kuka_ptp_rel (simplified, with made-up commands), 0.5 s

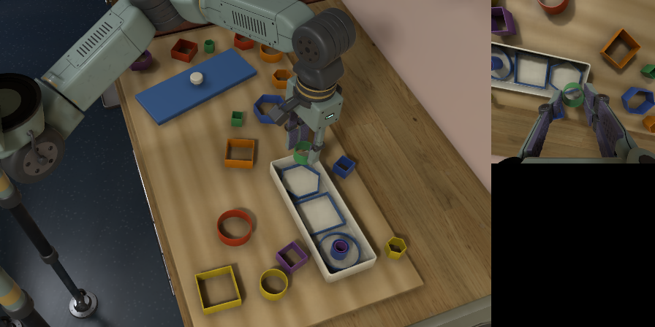R joints -31 111 76 91 68 103 101, 704 -160 1004, -1 0 -100, -24 97 0, 37. Torso joints 604. Base. Camera 402 -672 1727, 21 56 -80, 94 -34 1

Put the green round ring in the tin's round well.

PTP_REL {A1 15.72, A2 1.03, A3 4.39, A4 -9.10, A5 1.09, A6 -0.77, A7 -5.62}
GRIP(33.7)
